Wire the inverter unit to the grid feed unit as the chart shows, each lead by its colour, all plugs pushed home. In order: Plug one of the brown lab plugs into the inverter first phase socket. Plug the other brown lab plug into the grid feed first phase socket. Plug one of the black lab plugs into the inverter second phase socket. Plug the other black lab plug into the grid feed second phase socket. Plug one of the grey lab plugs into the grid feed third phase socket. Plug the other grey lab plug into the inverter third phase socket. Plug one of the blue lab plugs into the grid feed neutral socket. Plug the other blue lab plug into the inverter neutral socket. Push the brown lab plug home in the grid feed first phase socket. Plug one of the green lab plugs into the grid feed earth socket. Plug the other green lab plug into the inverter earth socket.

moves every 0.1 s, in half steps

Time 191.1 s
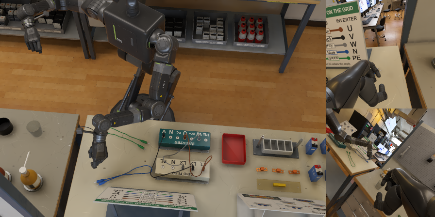C558 R340865568515591460530458415010t518529606i517565608m506543574r490540566l478539560e357865667 L415905429457590496470490595011t517471606i518435608m507456574r490460566l478461560e491887494

hold
hold
L508498490498500500500
L517500481496500499500
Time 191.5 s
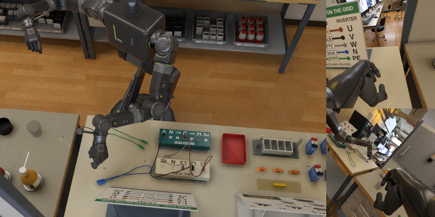C558 R340865568515591460530458415010t518529606i517565608m506543574r490540566l478539560e357865667 L415905428457590495470491595011t517471606i518435608m507456574r490460566l478461560e492887494

L529504460491502498500
L535510449489502496500
L536522444487502496500
L529532452489502498500
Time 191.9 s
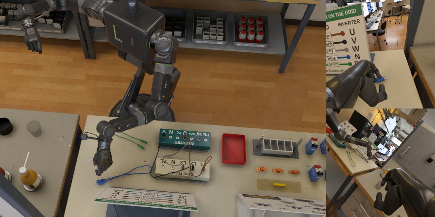C558 R341865568515591460530458415010t518529606i517565608m506543574r490540566l478539560e357865667 L421908419459591490471498596011t517471606i518435608m507456574r490460566l478461560e495887493

L522548465
L514552477496502499500
L508546486
L504530491
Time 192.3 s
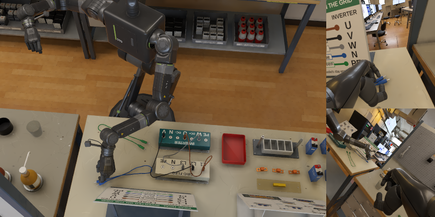C558 R340865568515591460530458415010t518529606i517565608m506543574r490540566l478539560e357865667 L424917414460591488472500596011t517471606i518435608m507456574r490460566l478461560e497888494

L504516497
hold
hold
hold
hold
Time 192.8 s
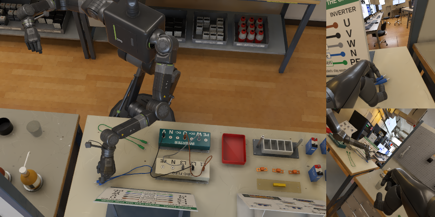C558 R340865568515591460530458415010t518529606i517565608m506543574r490540566l478539560e357865667 L424919414460591488472501596011t517471606i518435608m507456574r490460566l478461560e497889494

L503508493
L504518487
L505530483502500502500
L505534485
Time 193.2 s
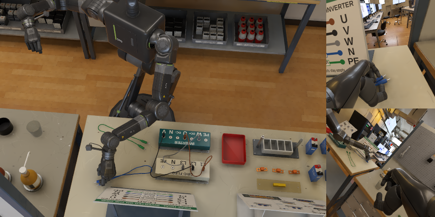C558 R340865568515591460530458415010t518529606i517565608m506543574r490540566l478539560e357865667 L424923412459591489472500596011t517471606i518435608m507456574r490460566l478461560e496889494

L506532489
L505526495
L504520499
L502524502
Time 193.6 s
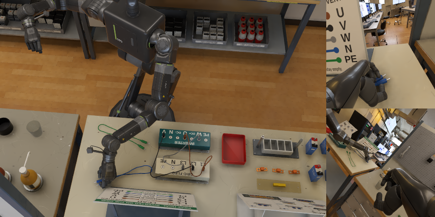C558 R340865569515591460530458415010t518529606i517565608m506543574r490540566l478539560e357865667 L424926411459590488472500596010t517471606i518437606m507456574r490460566l478461560e495889495

L504524501i499497502
L504524501
L504524501i498495504
Li498495505
Li498494506
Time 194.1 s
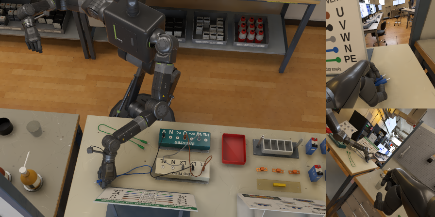C558 R341865569515591460530458415010t518529606i517565608m506543574r490540566l478539560e357865667 L424927411458590487472501596009t517471606i518438604m507456574r490460566l478461560e495889495

Li497493507
Li497492507
L505518503i497492507
L504510501i497492507
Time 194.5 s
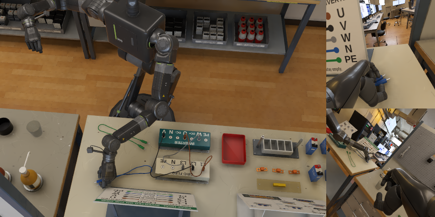C558 R341865569515591460530458415010t518529606i517565608m506543574r490540566l478539560e357865667 L424926411458590487472501596010t517471606i518436606m507456574r490460566l478461560e495889495

L504494501i497492507e505494493
L504474497i497492506
L500456498i498494504
L497440496i499499500
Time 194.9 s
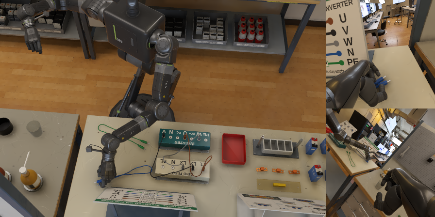C558 R341865568515591460530458415010t518529606i517565608m506543574r490540566l478539560e357865667 L424921411459591489472499596014t517471606i516428613m507456574r490460566l478461560e496887493

L500440498i501505496
L502454500i501506495
L502472500
L502486500
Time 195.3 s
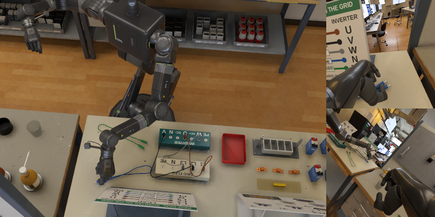C558 R340865568515591460530458415010t518529606i517565608m506543574r490540566l478539560e357865667 L424913411459591489472499596011t517472606i517434608m507456574r490460566l478461560e496885492

hold
Li500501500
hold
L504500499i500503500
L506510497494498499500t500496500i501505500
L509522492487498496500i501505500
